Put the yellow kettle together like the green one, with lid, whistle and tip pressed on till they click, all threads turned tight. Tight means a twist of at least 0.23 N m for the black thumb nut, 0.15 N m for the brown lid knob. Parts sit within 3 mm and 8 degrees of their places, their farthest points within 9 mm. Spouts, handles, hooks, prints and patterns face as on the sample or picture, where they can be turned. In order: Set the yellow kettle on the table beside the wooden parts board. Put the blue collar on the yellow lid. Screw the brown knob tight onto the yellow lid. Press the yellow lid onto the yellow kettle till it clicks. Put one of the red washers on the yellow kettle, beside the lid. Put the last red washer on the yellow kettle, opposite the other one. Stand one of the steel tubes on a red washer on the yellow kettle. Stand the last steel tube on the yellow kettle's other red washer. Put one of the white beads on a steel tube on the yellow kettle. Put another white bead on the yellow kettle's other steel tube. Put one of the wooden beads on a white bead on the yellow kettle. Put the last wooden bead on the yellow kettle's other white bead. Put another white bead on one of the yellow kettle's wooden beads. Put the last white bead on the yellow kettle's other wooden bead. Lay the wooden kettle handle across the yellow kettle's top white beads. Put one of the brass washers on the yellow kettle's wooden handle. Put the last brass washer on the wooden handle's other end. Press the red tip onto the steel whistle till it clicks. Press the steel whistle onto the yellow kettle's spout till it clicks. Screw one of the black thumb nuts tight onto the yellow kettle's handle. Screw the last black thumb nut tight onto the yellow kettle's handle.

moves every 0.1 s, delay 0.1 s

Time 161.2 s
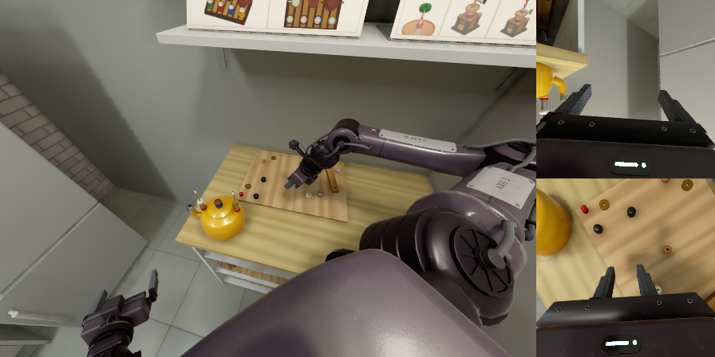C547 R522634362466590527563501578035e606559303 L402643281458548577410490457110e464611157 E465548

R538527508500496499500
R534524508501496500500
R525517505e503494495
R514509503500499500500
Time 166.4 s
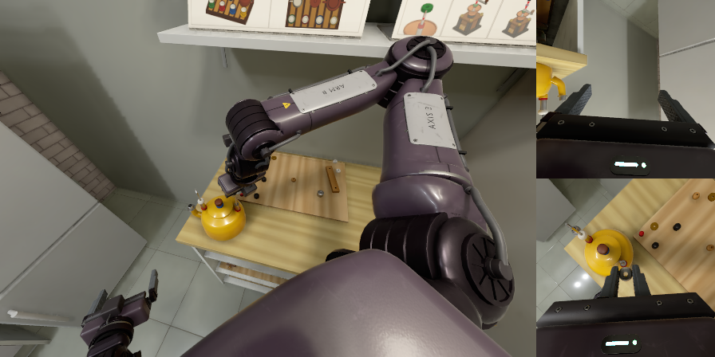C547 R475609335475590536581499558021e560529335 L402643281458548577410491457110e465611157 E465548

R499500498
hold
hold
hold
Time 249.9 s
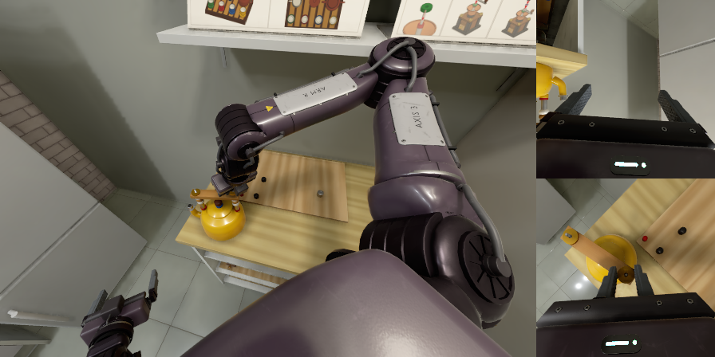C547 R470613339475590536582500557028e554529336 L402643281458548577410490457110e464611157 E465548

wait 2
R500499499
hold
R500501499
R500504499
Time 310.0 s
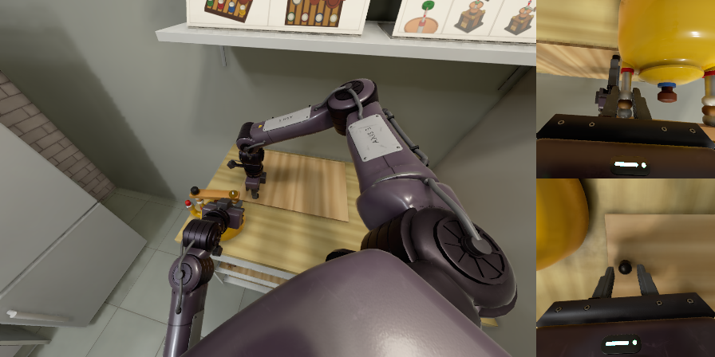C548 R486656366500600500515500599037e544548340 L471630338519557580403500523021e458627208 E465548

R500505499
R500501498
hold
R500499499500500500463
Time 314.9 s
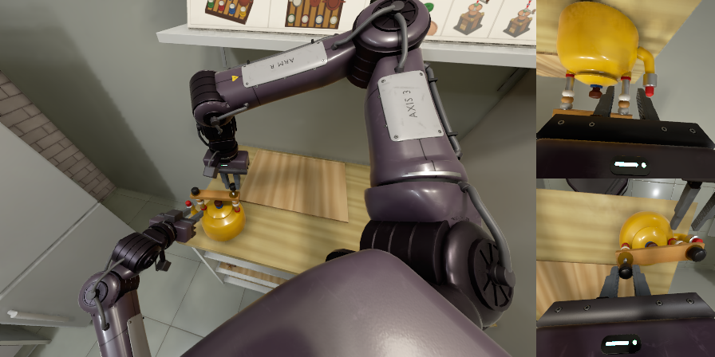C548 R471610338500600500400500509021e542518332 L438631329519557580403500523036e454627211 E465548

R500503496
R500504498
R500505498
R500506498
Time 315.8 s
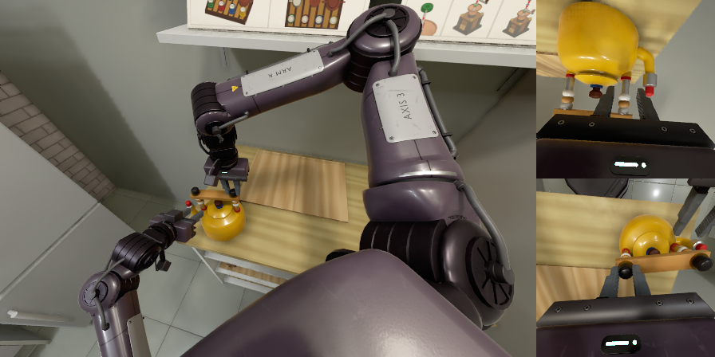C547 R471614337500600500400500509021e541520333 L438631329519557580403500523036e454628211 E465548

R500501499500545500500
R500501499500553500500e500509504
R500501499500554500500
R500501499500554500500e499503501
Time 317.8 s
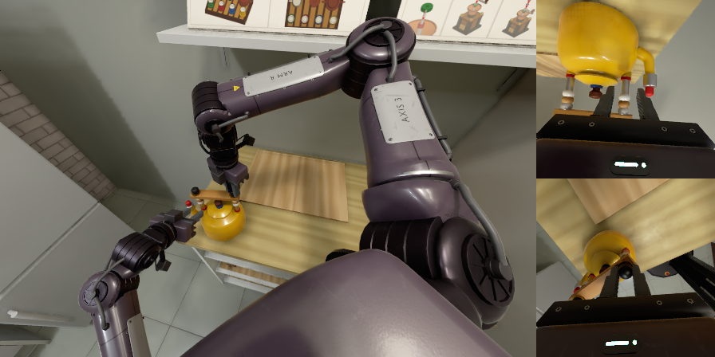C547 R471614337500600500566500425021e542522334 L438631329519557580403500523036e454627211 E465548

R500500499500553500500e498502501
R500500499500554500500e497498499
R500500499500554500500
R500500499500554500500e499502501
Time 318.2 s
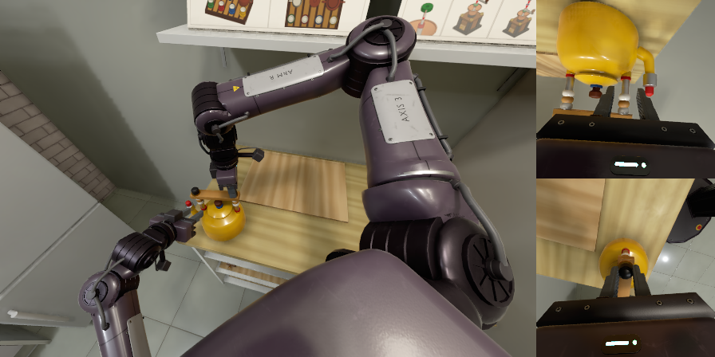C547 R471614337500600500501500400021e542523334 L438631329519557580403500523036e454628211 E465548

R500500499500554500500e498497499
R500500499500553500500
R500500499500549500512
R500500499500531500500e499504502
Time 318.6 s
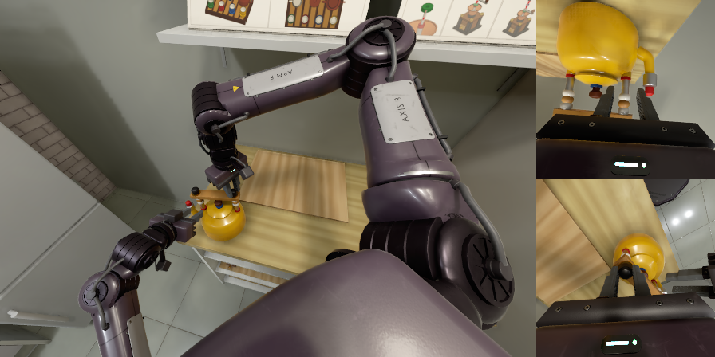C547 R471614337500600500428500431021e542524335 L438631329519557580403500523036e454628211 E465548

R500500499500511500500
hold
hold
hold
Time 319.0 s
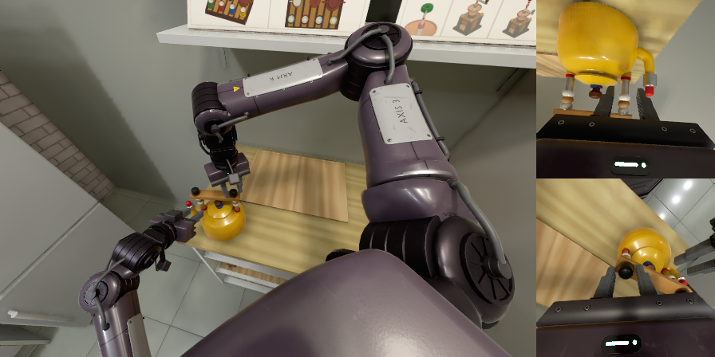C548 R471615337500600500412500453033e542525335 L438631329519557580403500523036e454628211 E465548

hold
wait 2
R500499499500477500500 L501499506
R500499499500454500500 L503499514
R500499499500446500500e496490495 L504499518
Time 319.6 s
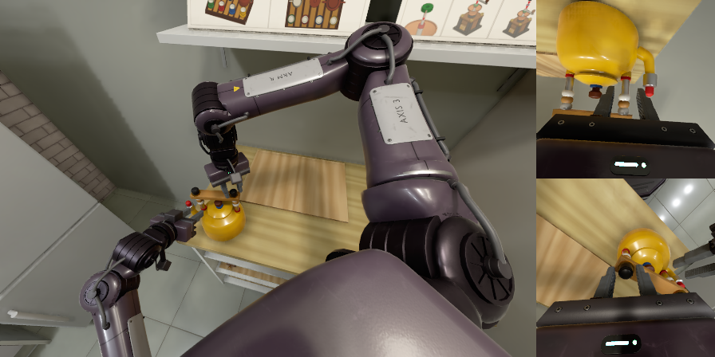C547 R471614337500600500419500441033e542524335 L438631330519557580403500523036e454627212 E465548

R500499498500446500500 L504499518500501501500
R500498498500446500500 L504499515
R500499498500445500500e495490495 L504499511500500500464
R500500498500445500500 L502499505
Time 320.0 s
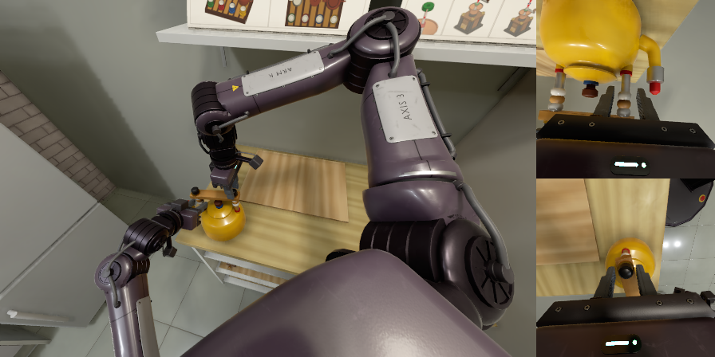C548 R471614337500600500488500401033e542520333 L440631338520558579403500524036e452627217 E465548

R500499498500446500500 L500499500
R500499498500446500500
R500499499500446500500e497498499
R501499499500446500500
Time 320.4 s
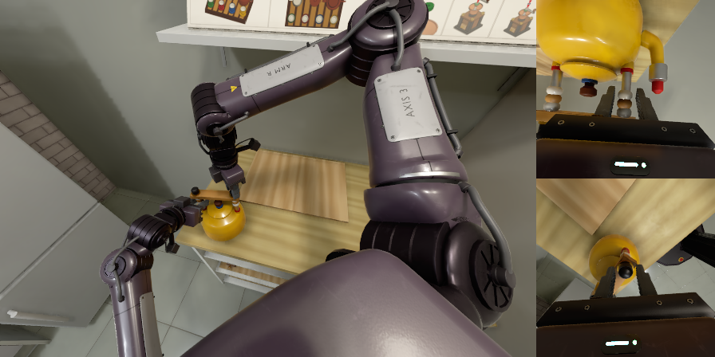C548 R471614336500600500565500424033e540516331 L440631340520557579403500524026e451626218 E465548

R500499499500446500500e499502502
R500499499500446500500
R500500499500446500500e498501500
R500500498500445500500
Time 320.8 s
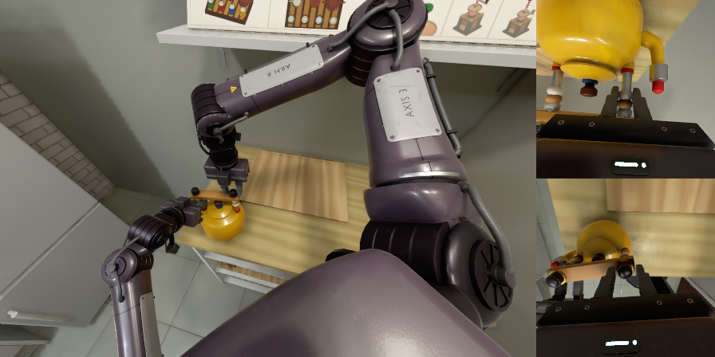C548 R471614337501600500600499497033e540516331 L440631340520557579403500524022e451626218 E465548

R500499498500445500500e498500500
R499499499500446501500e500503502
R499499499500446501500
R500499499500446500500e499502501
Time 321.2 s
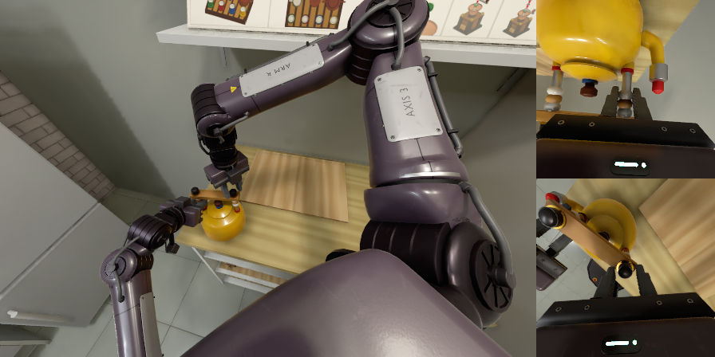C548 R471614337500600500570500571033e540516331 L441631340520557579403500524022e451626218 E465548

R500499498500446500500
R500500498500446500500e498502501
R500499498500445500500e498502501
R500499499500445500500
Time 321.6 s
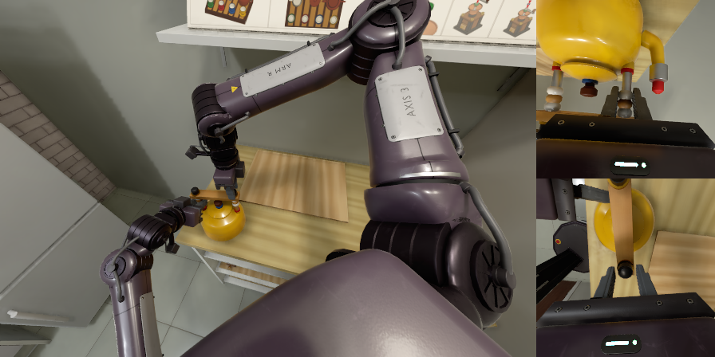C548 R471614336500600500495500600033e540516331 L440631340520557579403500524022e451626218 E465548

R500499499500446500500e498502501
R499499498500446500500
R500500499500446500500
R500499499500446500500
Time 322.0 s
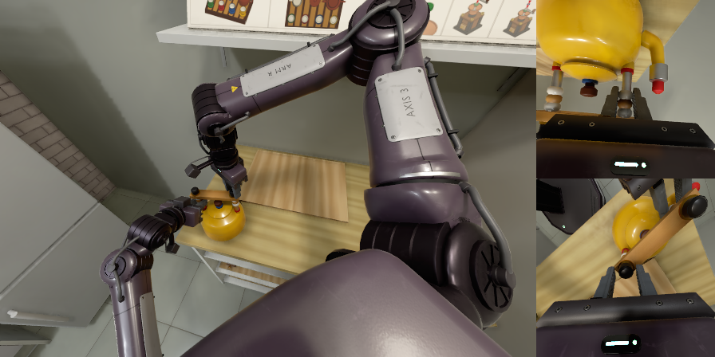C548 R471614337500600500423500564033e540516331 L440631340520557579403500524022e451626218 E465548

R500499498500449500500
R500499498500468500500
hold
hold
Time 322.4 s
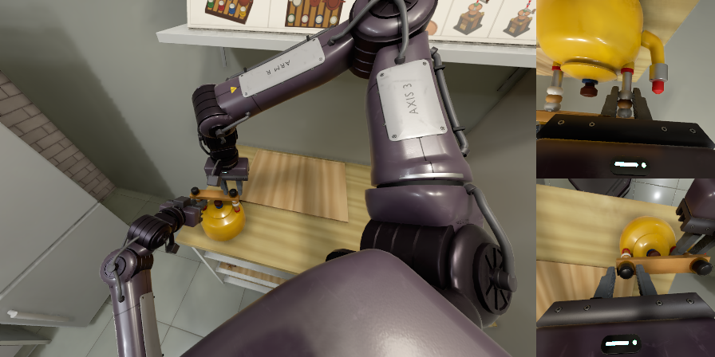C548 R471614337500600500400500500033e540513329 L440631340520557579403500524022e451626218 E465548

R500500499500500500467
hold
hold
hold
hold
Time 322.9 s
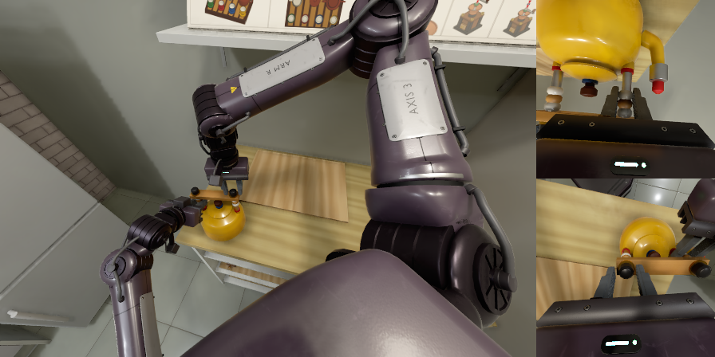C548 R471614337500600500400500499033e540513329 L440631340520557579403500524022e451626218 E465548

hold
R500499498500504500500
R500500498500523500500
R500500498500544500500
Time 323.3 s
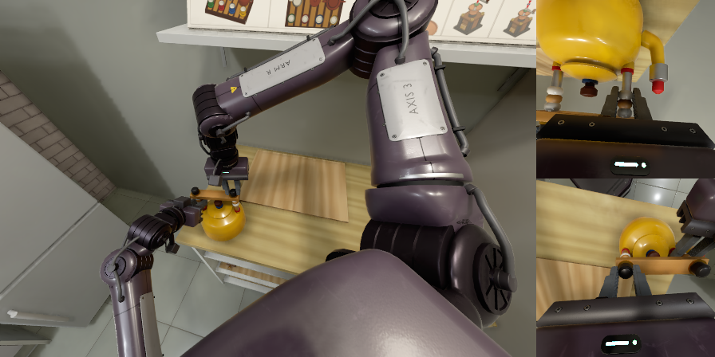C548 R471614337500600500400500501023e540513329 L441631340520557579403500524022e451626218 E465548

R500501498500553500500e499509505
R500501498500555500500
R500501498500555500500
R500501498500555500500
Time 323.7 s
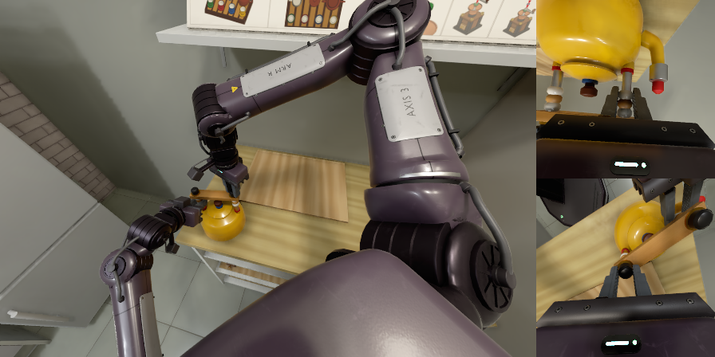C548 R471614337500600500435500576023e541518332 L440631340520557579403500524022e451626218 E465548

R500501499500554500500
R500501499500554500500
R500501499500555500500e498508504
R500501499500555500500
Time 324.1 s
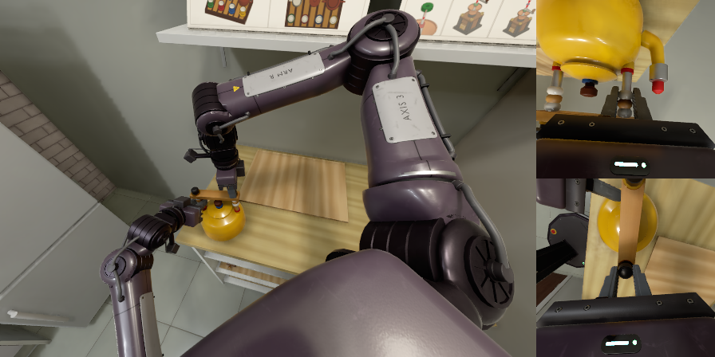C547 R471614337500600500501500600023e542522334 L440631340520557579403500524022e451626218 E465548

R500501499500555500500e497503501
R500501499500555500500e497499499
R500501499500554500500
R500501499500554500500e497500500
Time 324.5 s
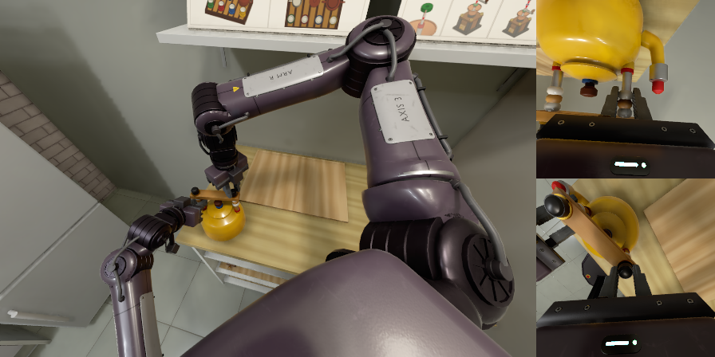C547 R471614337500600500575500566023e542523334 L440631340520557579403500524022e451626218 E465548

R500501499500555500500
R500501499500555500500e498502501
R500501499500555500500e497498499
R500501499500555500500
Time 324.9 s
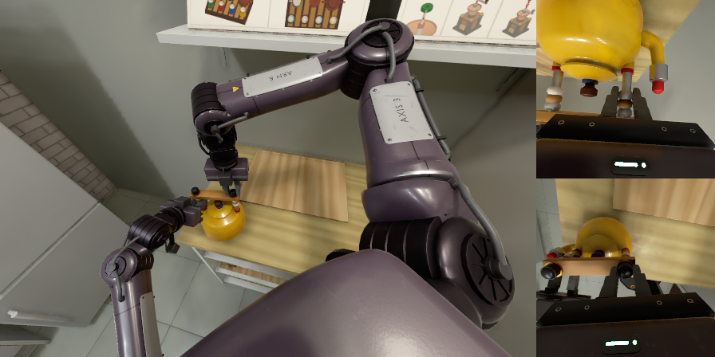C547 R471615337500600500599500489023e542523334 L440631340520557579403500524022e451626218 E465548

R501500499500554500500e499503501
R501500499500555500500e498498499
R501500499500555500500
R501500499500555500500e498500500
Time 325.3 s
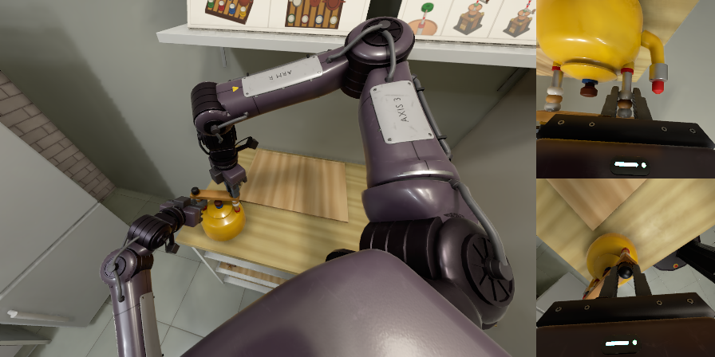C548 R471614337500600500559500419023e542523334 L441631340520557579403500524022e451626218 E465548

R501500499500555500500e498497499
R501500499500554500500
R501500499500554500500e499501500
R501500499500555500500e498498499
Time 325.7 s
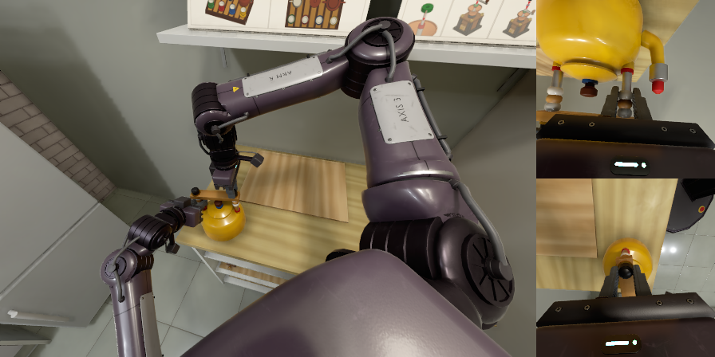C548 R471615337500600500480500402023e542524334 L441631340520557579403500524022e451626218 E465548

R501500498500555500500
R501500498500551500510e499508503
R501500498500531500500
R501500498500511500500
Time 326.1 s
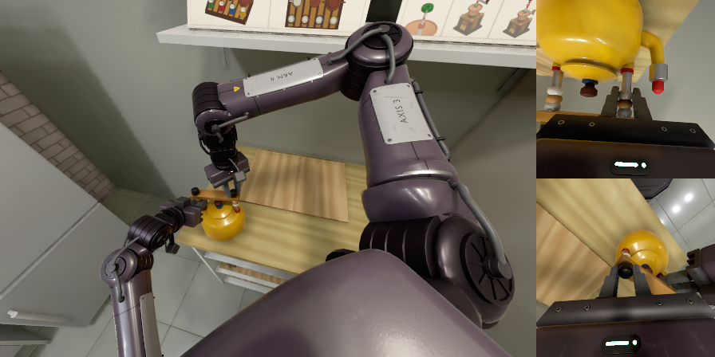C548 R471615337500600500415500447023e542525335 L441631340520557579403500524022e451626218 E465548

hold
R499499499
hold
hold
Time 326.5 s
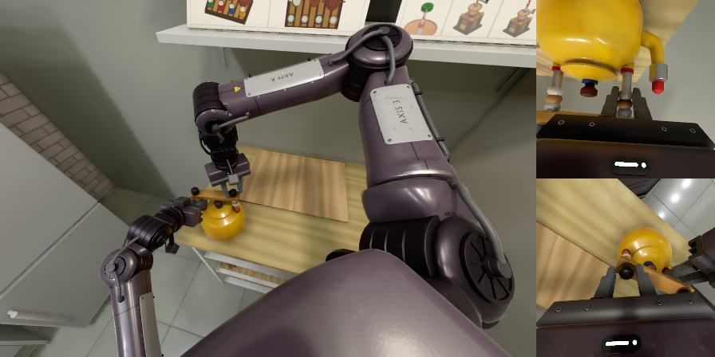C548 R471615337500600500410500456033e543525335 L440631340520557579403500524022e451626218 E465548

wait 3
R499499498
hold
R499499498
hold
hold
R500499498500477500500
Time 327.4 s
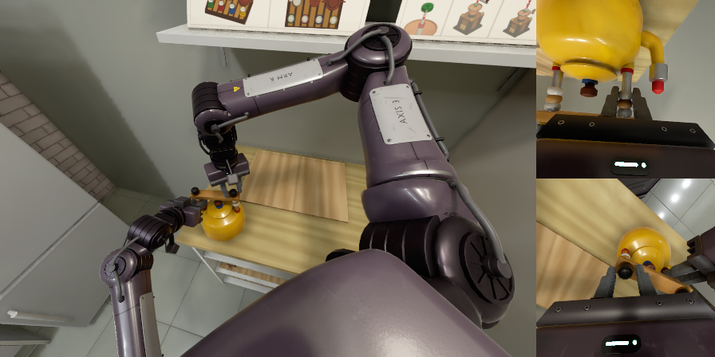C548 R471615336500600500410500456033e542525335 L440631340520557579403500524022e451626218 E465548

R500499498500454500500e496491496
R500499499500446500500
R500498499501445500500
R500499499501445500500e496491496
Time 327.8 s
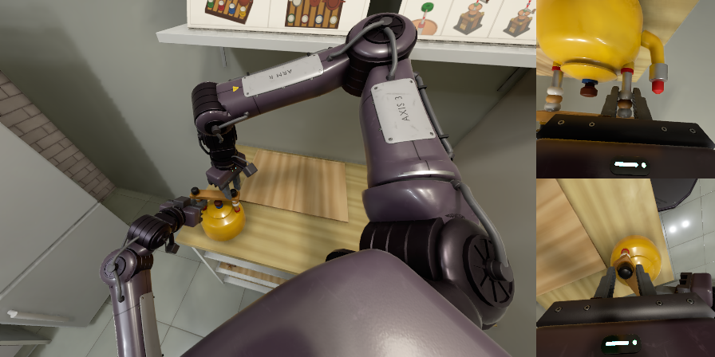C548 R471614337500600500456500410033e542522334 L440631340520557579403500524022e451626218 E465548

R500499498500446500500
R500499498500445500500e495490495
R500499499500445500500
R500500499500446500500
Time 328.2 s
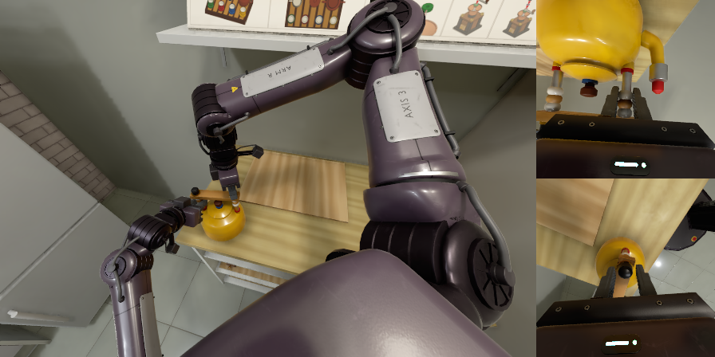C548 R471614337500600500537500407033e541518332 L440631340520557579403500524022e451626218 E465548

R500500498500446500500e498499499
R500499498500445500500
R499499499500445501500e499504502
R499499499501446501500
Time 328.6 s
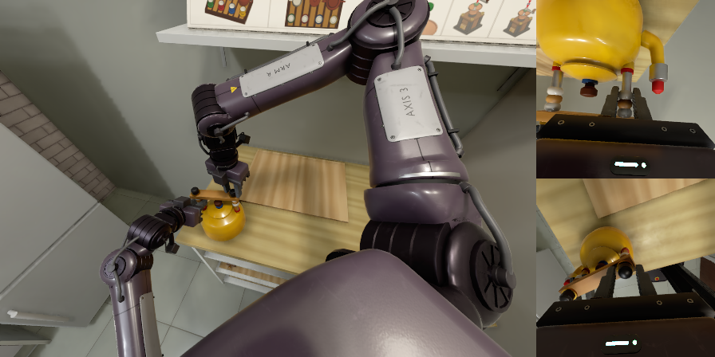C548 R471614336500600499594500465033e540516330 L440631340520557579403500524022e451626218 E465548

R500500498501446500500e498500500
R500499498500445500500
R500499499500445500500e498500500
R500499499500446500500e499504502
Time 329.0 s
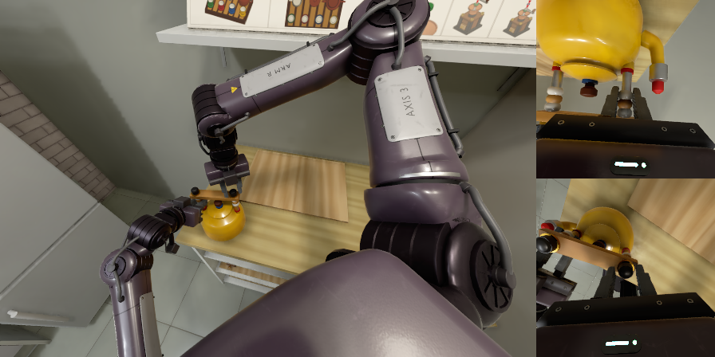C548 R471614336500600500589501546033e540516330 L440631340520557579403500524022e451626218 E465548

R500499498500446500500
R499499498500445500500e499502501
R499499498500445500500
R500500499500445500500e499501501
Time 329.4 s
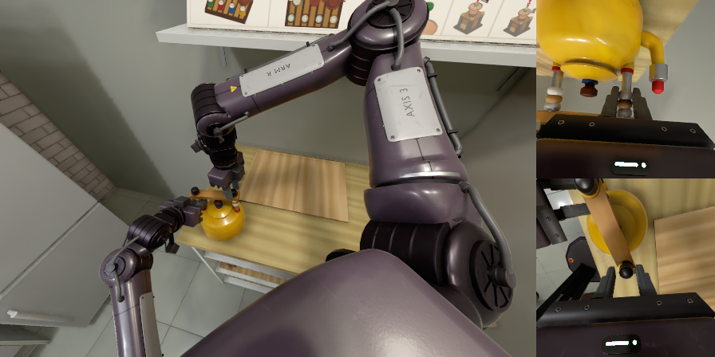C548 R471614336500600499516501599033e540516331 L440631340520557579403500524022e451626218 E465548

R500499499500446501500
R500499499500446501500e499500500
R500499499500445500500e498503502
R500500498500445500500
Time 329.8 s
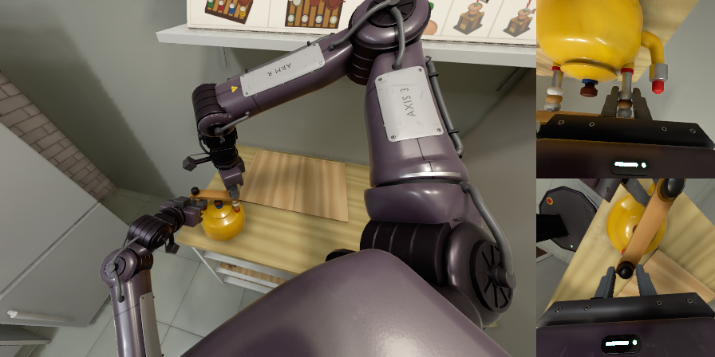C548 R471614336500600499446500584033e540516331 L440631340520557579403500524022e451626218 E465548

R500500498500446500500
R500499498501446500500
R500499499501449500500
R500499499500468500500
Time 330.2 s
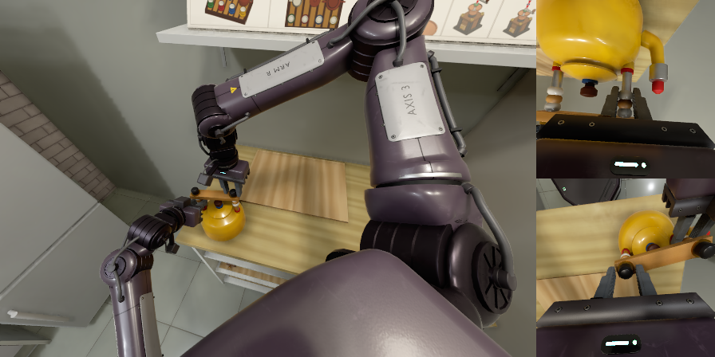C548 R471615336500600500400500509033e539513329 L440631340520557579403500524022e451626218 E465548

hold
R500499499500499500500
R500500498500500500467
hold
hold
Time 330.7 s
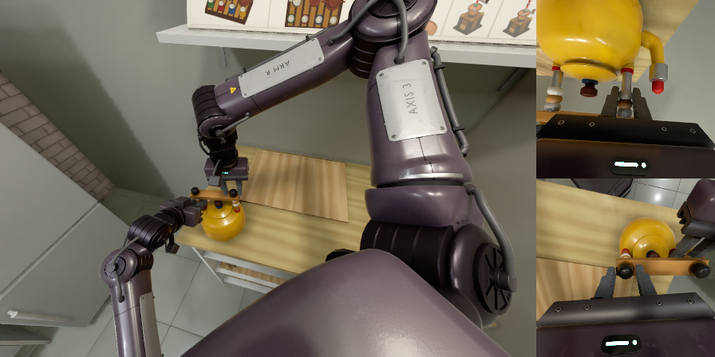C548 R471614336500600500400500499033e539513329 L440631340520557579403500524022e451626218 E465548

R500499499
hold
hold
R500499499500504500500
R500500499500523500500
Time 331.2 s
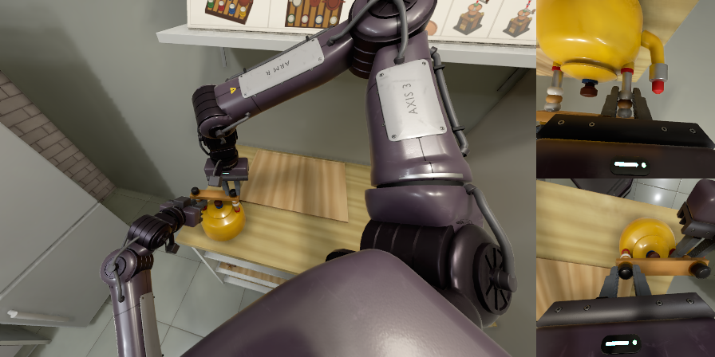C548 R471614336500600500400500500022e539513329 L440631340520557579403500524022e451626218 E465548

R500500499500544500500
R500501499500553500500e500509505
R500501499500554500500
R500501499500554500500
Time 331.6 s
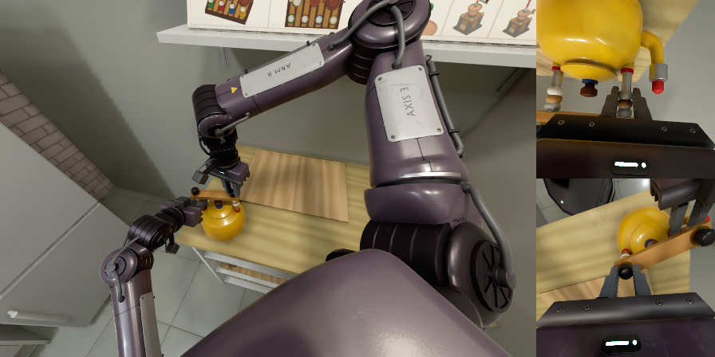C548 R471614336500600500415500552022e540516330 L440631340520557579403500524022e451626218 E465548

R500501499500555500500
R500501498500555500500
R500501498500555500500
R500501498499554500500e499508504
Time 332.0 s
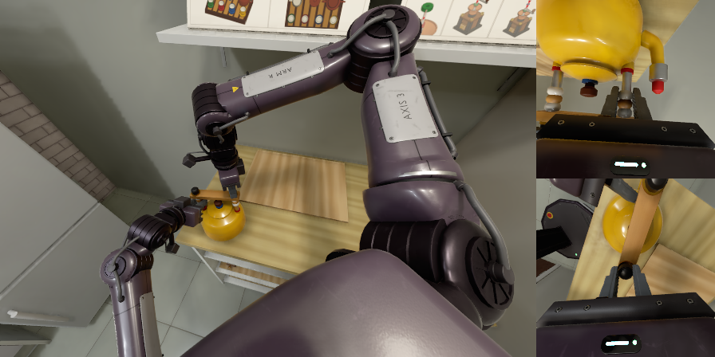C548 R471614337499600500481500598022e541521333 L440631340520557579403500524022e451626218 E465548

R500501498499554500500
R500501498499555500500e498504501
R500501498499555500500e498501500
R500501497499555500500
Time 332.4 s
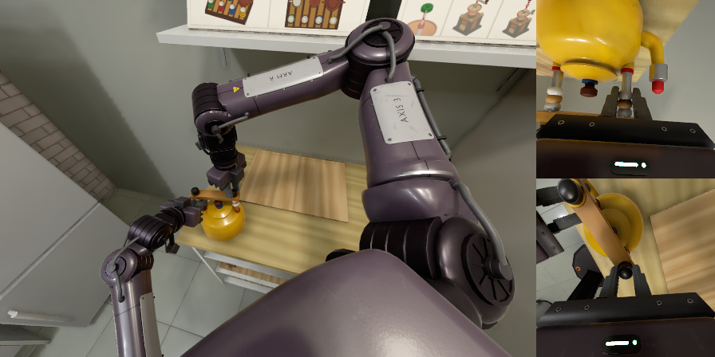C548 R471614337500600500568500574022e542523334 L440631340520557579403500524022e451626218 E465548

R500501497499555500500e498502501
R500501497499554500500e498498499
R500501497500554500500
R500501497500555500500e498500500
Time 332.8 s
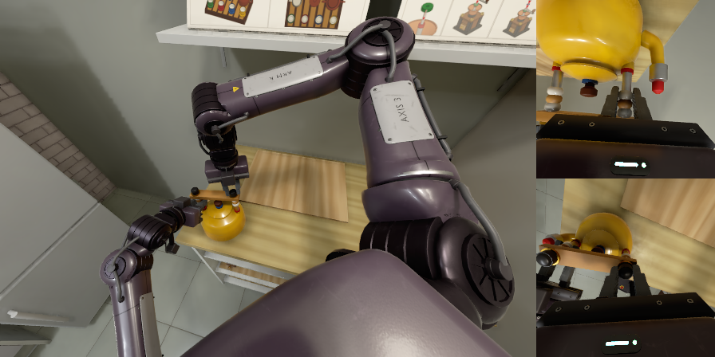C548 R471615337500600500599500510022e542523334 L440631340520557579403500524022e451626218 E465548

R499500497500555500500
R499500497500554500500e499504502
R499501498500554500500e498498499
R499500498500555500500e497498499
